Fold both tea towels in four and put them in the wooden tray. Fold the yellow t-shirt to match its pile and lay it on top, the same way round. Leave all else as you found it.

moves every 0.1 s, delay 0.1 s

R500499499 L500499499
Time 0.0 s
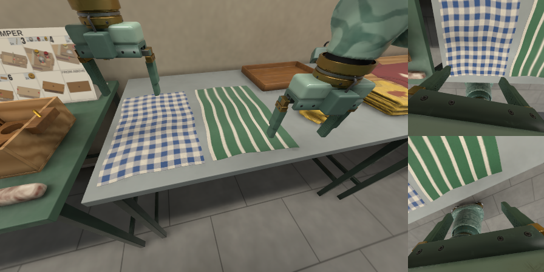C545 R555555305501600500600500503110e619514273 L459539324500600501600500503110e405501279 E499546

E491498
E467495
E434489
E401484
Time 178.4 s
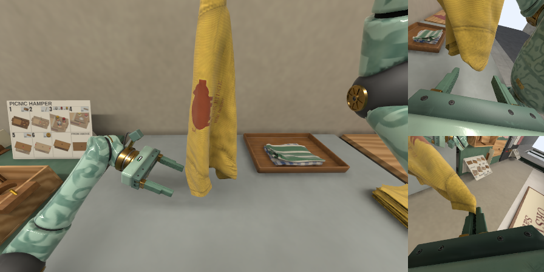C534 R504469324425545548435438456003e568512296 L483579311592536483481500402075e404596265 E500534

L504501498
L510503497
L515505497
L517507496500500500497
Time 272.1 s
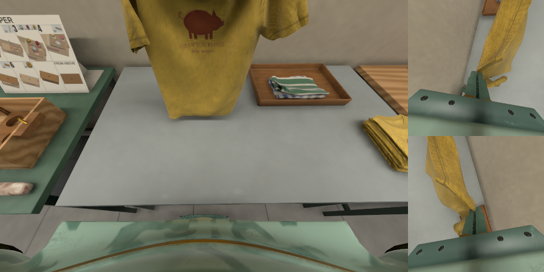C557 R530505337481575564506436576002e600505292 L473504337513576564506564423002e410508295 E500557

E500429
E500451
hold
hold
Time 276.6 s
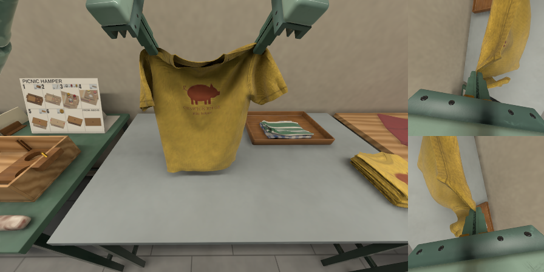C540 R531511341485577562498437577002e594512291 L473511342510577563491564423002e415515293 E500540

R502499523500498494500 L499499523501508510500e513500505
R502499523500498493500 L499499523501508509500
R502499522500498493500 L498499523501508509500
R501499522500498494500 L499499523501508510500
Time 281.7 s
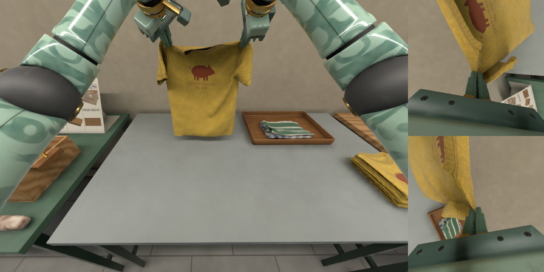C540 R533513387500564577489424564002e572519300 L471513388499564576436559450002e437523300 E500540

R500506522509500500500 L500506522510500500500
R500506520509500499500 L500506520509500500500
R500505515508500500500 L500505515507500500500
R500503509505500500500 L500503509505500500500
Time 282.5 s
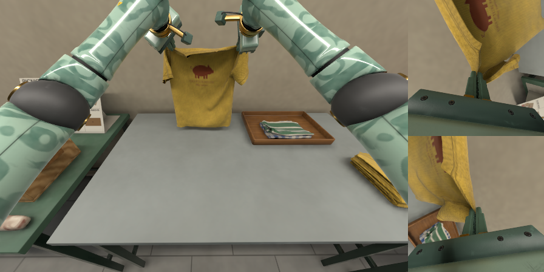C540 R533517399500550587490414550002e571525301 L471517400500550587435566462002e437528301 E500540

hold
hold
R500501499 L500500499
R500508496499500500500 L500507496499500500500
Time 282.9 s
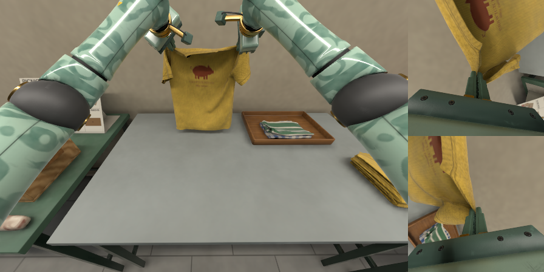C540 R533517399500550587490414550002e571525301 L471517400500550587435566462002e437528301 E500540

R500516493498500500500 L500516492498500500500
R500522488497500500500 L500524487496500500500
R500527483495500500500 L500528482495500500500
R500527477494500500500 L500527477494500500500
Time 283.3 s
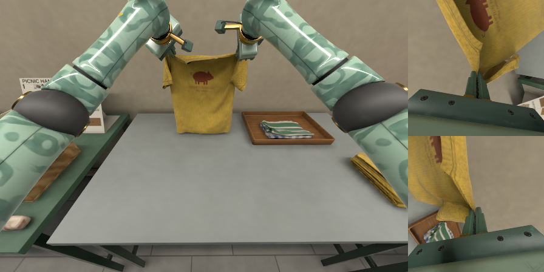C540 R533525396500553585490416553002e577531302 L471525396500553585436565459002e432536302 E500540

R499524473493500500500 L500524473493500500500
R499522470493500500500 L499522470493500500500
R500522469493500500500 L499522469493500500500
R500522469493500500500 L500522469493500500500
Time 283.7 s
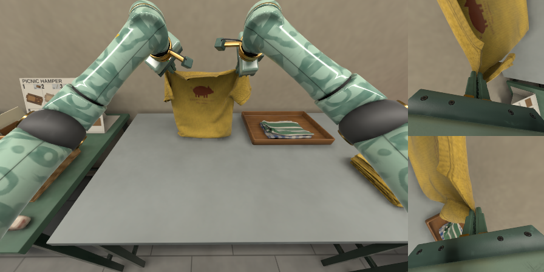C540 R533536384500561579490421560002e584538301 L471536385500561580436561453002e425544301 E500540

R500522470493500500500 L500523469493500500500
R500523471494500500500 L500524470493500500500
R500524472495500500500 L500524472494500500500
R500525472495500500500 L499525472495500501500
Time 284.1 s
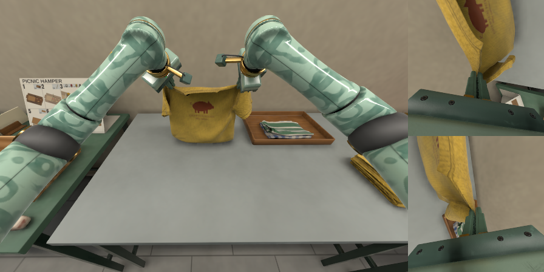C540 R533547371500567574489427567002e590543298 L471546372500568574436557448002e420551299 E500540

R499524473495500500500 L500525472495500501500
R499524473495500500500 L500525473495500500500
R500525473495500500500 L500525473495500500500
R500526474495500500500 L500525473495500500500
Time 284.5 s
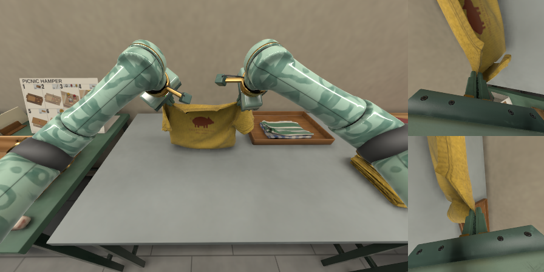C540 R533556361499572570489430571002e594546297 L471556362500571570436553445002e415555296 E500540

R500525474496500500500 L499525473495500500500
R500525474496500500500 L499526473495499500500
R500525474496500500500 L500526474496499500500
R500525474497500500500 L500525475497498499500
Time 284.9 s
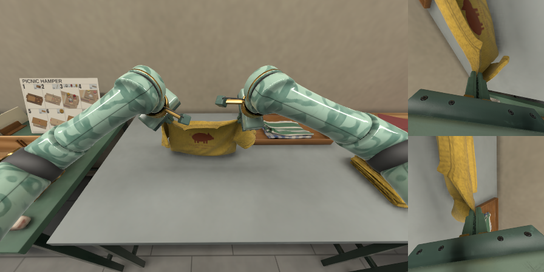C540 R533568349499576566489435575002e599550294 L471567350500576565436550442002e410559293 E500540

R500525474497500500500 L500525474497498498500e493513492
R499525475497500500500 L499525474497498499500e493514491
R500526475 L500526474497498499500
R500525475498500500500 L500525475497498499500
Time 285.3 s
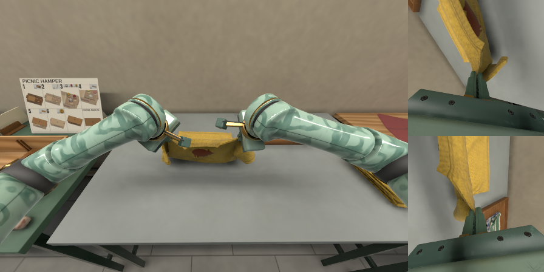C540 R533579338499578562489438578002e602554291 L471579339500578562439549438002e406565289 E500540

R500526475497500500500 L500525475497498498500
R500525475497500500500 L500525475498497498500
R500525475 L499525474498497499500
R500526475498501500500 L499525474497496498500
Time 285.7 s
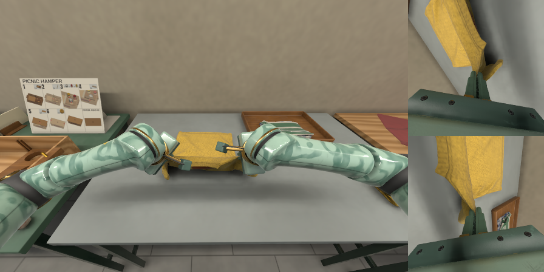C540 R533592326499580559490441580002e605561288 L471592327500580560443549434002e403572284 E500540

R500526475497502500500 L500526474497495496500
R499527474496502501500 L500526474497493495500
R499527474496502501500 L500526474496492495500e499519487
R500525474497502501500 L500525474496492495500e499519487
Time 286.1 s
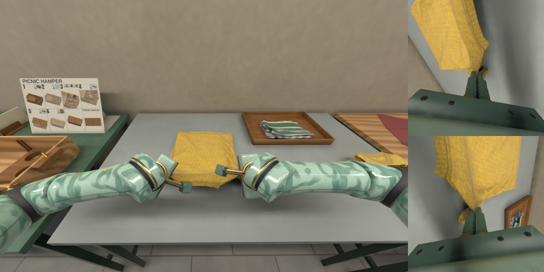C540 R533603316500582557492444582002e605566286 L471602317500582557450549429002e402577281 E500540

R500523475497502501500 L500523475496491495500
R500521475496502501500 L500521475496489494500
R500518476496502501500 L500517476496487493500
R500516476495502501500 L499516476495486492500
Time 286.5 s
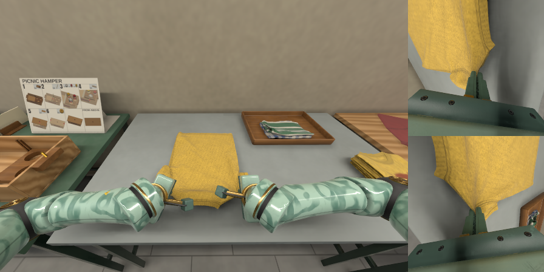C540 R533613305500585552495448585002e605572283 L471612306499585552465549420002e401584275 E500540

R500514477495502502500 L500514477495487492500
R500510483 L500510483497489494500
R500506489498501500500 L500505489498493497500
R500502494 L500502494
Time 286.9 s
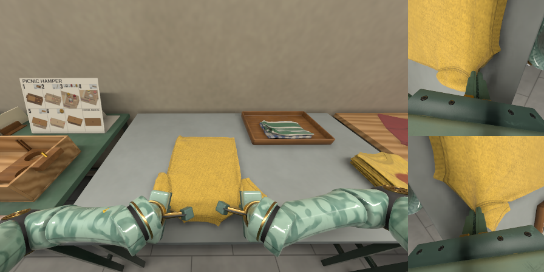C540 R533619295500588547499453588002e605577280 L471619296499588547489546412002e401589270 E500540

L500500498499499499500
hold
L500500500
hold
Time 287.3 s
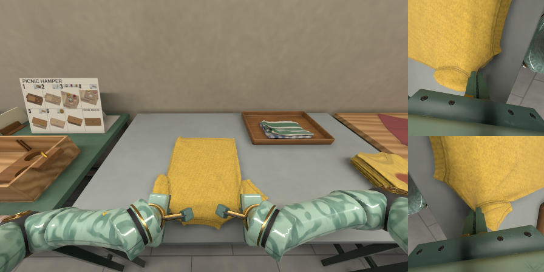C540 R533620294500589546499454589002e605577280 L471619295500589546490545411002e401589270 E500540

hold
hold
R500500500
R500501500
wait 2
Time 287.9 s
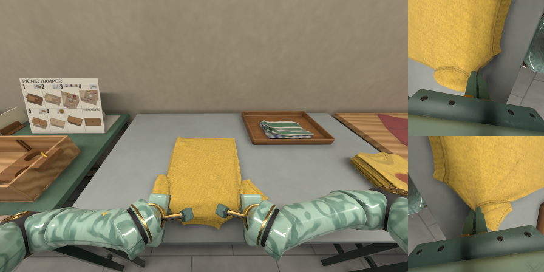C540 R533620295500589546499454589002e605577280 L471619295500589546490545411002e401589270 E500540

hold
E500508
E500531
E500560
E500580
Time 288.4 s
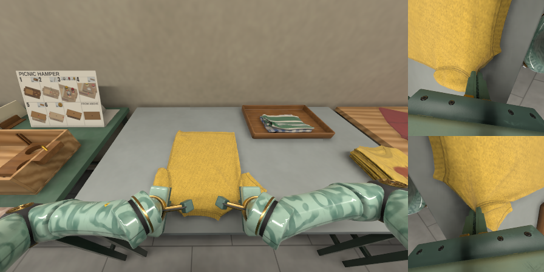C546 R533618296500589546499454589002e605575281 L471617297500589546490545411002e401586271 E500546

E500579
E500556
hold
hold
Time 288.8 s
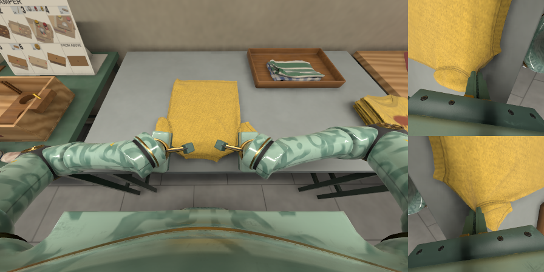C562 R533612300500589546499454589002e605569286 L471612301500589546490545411002e401581276 E500562

hold
hold
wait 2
R500499500500500501508 L500499500500497499510
R500499499499500501519 L500500499499495498520
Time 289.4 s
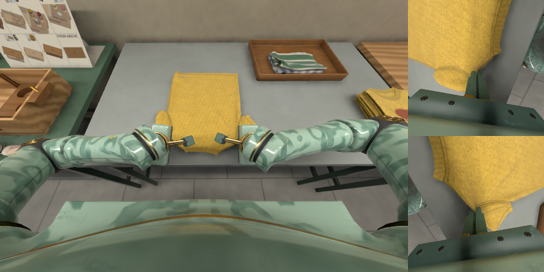C563 R533612301500589546499454589002e605569286 L471611301500589546491545411002e401581276 E500563

R501500499498500500500 L499500499499494497500
L499500500499495497500
L500500500499497498500
L500500499
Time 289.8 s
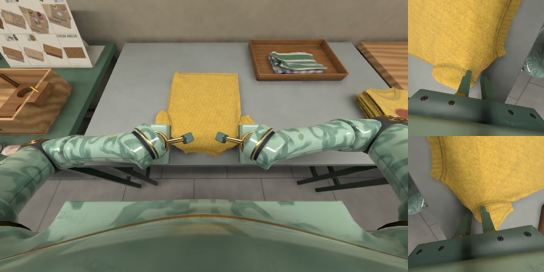C563 R534612301500590545500455590021e605569286 L471612301500590544499544410022e401581276 E500563

hold
hold
R500496499496500500500 L499496498497500500500
R501492498492500500504 L499492497493500500503e502493508
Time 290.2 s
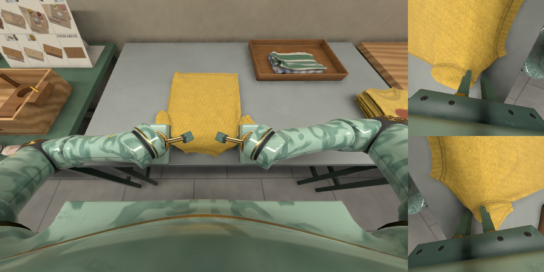C563 R534611300500591542500458591021e605568286 L471611301500591542500542409022e401580277 E500563

R502488497488500500500 L498488497488500501500e501486514
R504485496486500500503e505483505 L496485497486500500504
R508481498486500502500e512483500 L492481500487500499500
R514479502488500504504 L486479504488500497504
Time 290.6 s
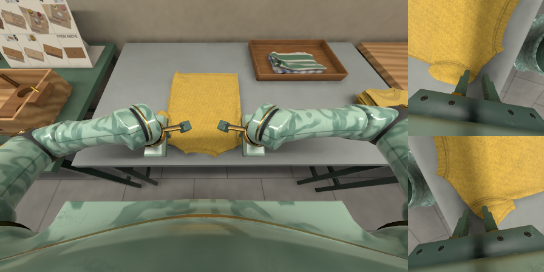C563 R536605299499597524499476597028e608561288 L469605300501597525500525403029e399573282 E500563

R523477510489500504500 L477477511489501496500
R530477517490500505503 L470476517490501495503
R533478520491500505500 L467478520491500495500
R534480521492499504500 L467481522492500496500e481485487
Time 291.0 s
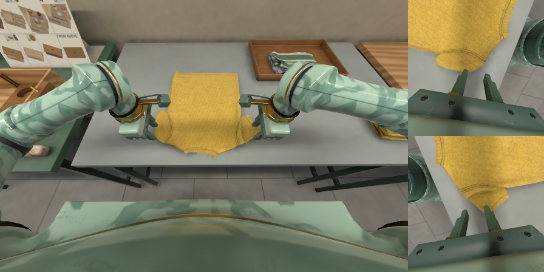C563 R546596305493599511500489599035e618554282 L459596305507599511500511401036e391565279 E500563

R533482522494499502500 L468483523494500498500e486487491
R531484523496500500500 L469485524496500500500e490487495
R531486524497500500500 L469486525498500501500e493488498
R530488525498500500500 L470488525498500501500
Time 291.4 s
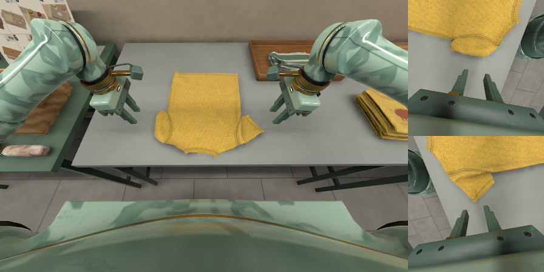C563 R562588317489599502499498600035e626546275 L443588317510599502500502400036e383558275 E500563

R523492520 L478492520
R515495513500500499500 L486495514
R507497506 L493497506500500500500
hold
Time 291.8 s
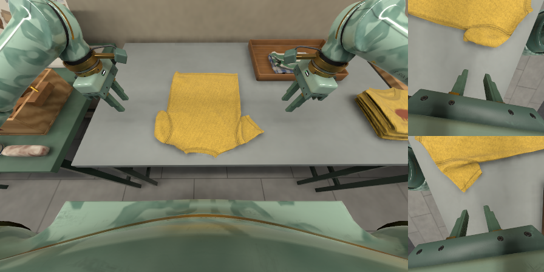C563 R569586323490599500499500600035e627545274 L436585324510599500500500400036e382556275 E500563

R500500499500500500500
R500500499 L500500500
hold
B503500500
B507500500
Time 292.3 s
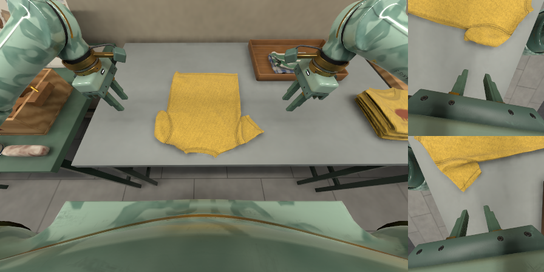C563 R569586323490599500499500600035e627545275 L435585324510599500500500400036e382556276 E500563

B512499500
B516499500
B519499500
B521499500
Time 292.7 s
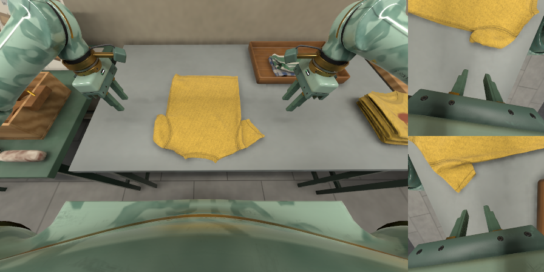C563 R569586323490599500499500600035e627545273 L435585324510599500500500400036e382556274 E500563

B522499500
B522499500
B520499500
B517499500
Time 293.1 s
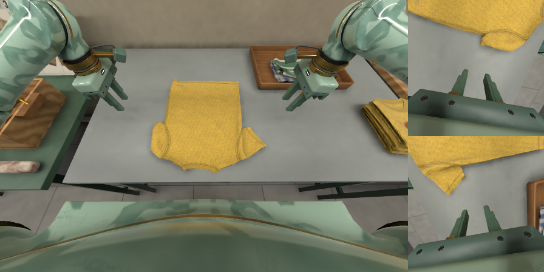C563 R569586323490599500499500600035e627545273 L435585324510599500500500400036e382556274 E500563

B513499500
B509499500
hold
hold
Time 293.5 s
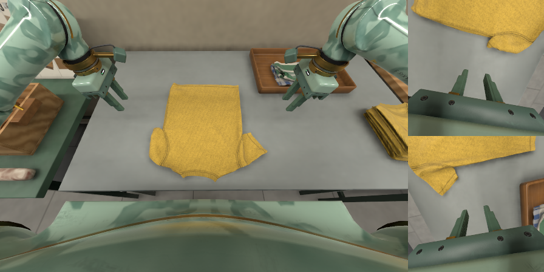C563 R569586323490599500499500600035e627545274 L435585324510599500500500400036e382556275 E500563

hold
hold
hold
R491500496500496500500 L503500506501496500500
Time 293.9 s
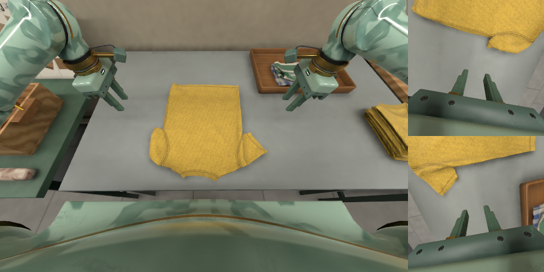C563 R569586323490599500499500600035e627545274 L435585324510599500500500400036e382556275 E500563

R481500491500492499503 L505500512501492500500
R472500487501489498500 L508501518502488500500
R465501485501487498500 L510502522503485500500
R463502485501486499500 L511502523503484500500
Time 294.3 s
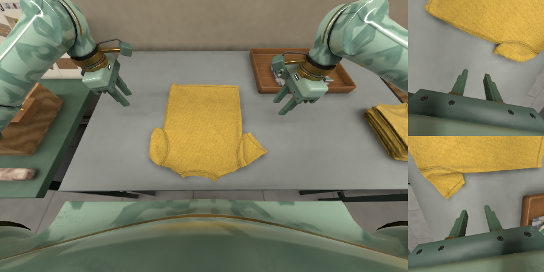C563 R557586318492600500483499599038e622546280 L439586331510599504518503402036e386556280 E500563

R463502485500485499500 L511503523503484500500
R464502485500485498500 L511504523503483500500
R464503486501485498503 L510504522503483501503
R464503487501485499500 L510504521503484501500e517506512
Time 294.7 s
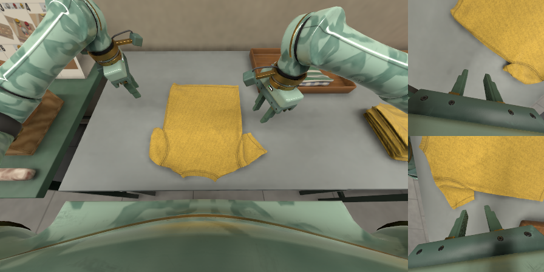C563 R541587311495600499461499592041e612547290 L443588342507599510542506409040e393557286 E500563

R464503487500485499500 L511504520503484500500
R465504488500485498500e468506520 L511505519504484500500
R465504489501485498500e466507518 L511505519504484500500
R466504490501486499500e466506516 L511506519503484500500
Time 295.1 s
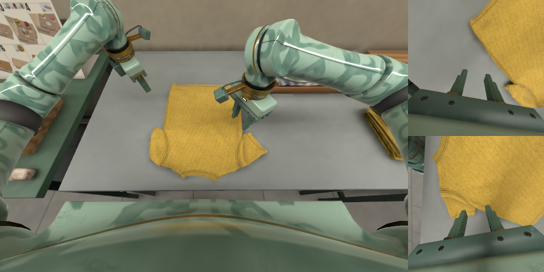C563 R526589306498600499441500581041e597549299 L448590351504599516563510423039e400559291 E500563

R466504491501485499503e465504514 L510506518503483500500
R466504491500485499500e465504512 L510506516502484500500
R466504492500484500500e465507509 L511505516502485499500
R467505492500484500500e466510506 L511507515501485498500
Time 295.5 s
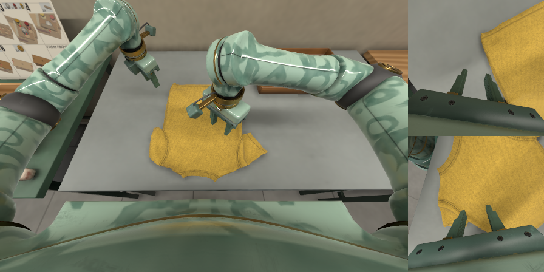C563 R513591303500600500426500567044e585550304 L452592358500598519578512439039e406560294 E500563

R468506493500484500500e466511503 L511508514501485497500
R467507494501484500500e467512501 L511508514501485497500
R467507493500483501500e467513500 L511509514501485497500
R469508494500483501500e469513498 L511510513501486497500
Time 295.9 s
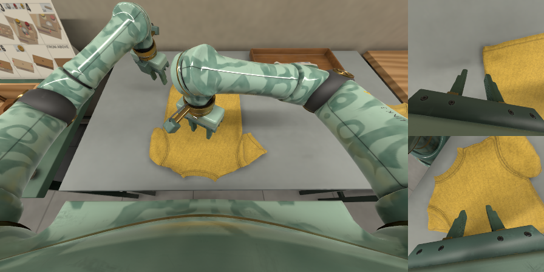C563 R498594300501600500411501547044e570555306 L457596364499598519591509459039e413561298 E500563

R469508495500484501500e469514495 L512510512500486497500
R468508495500484500500e468514493 L512510512500486497500
R469509496501483500500 L511511511501485497500
R470510496501483501500 L511513511501485497500
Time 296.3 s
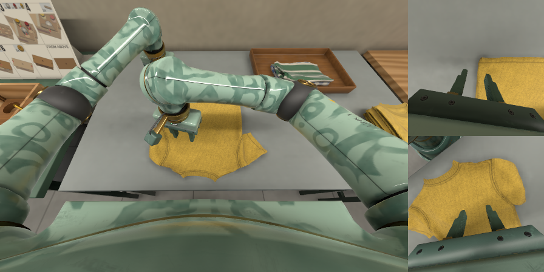C563 R482598298501600500402501519044e552561303 L463602371500598519598504483039e423561301 E500563

R471509497500485501500 L511512510501486497500
R478507498500488500500 L509509507501489498500
R486505499500492500500 L505506504500493499500
R493503500500496501500 L503502502500497499500
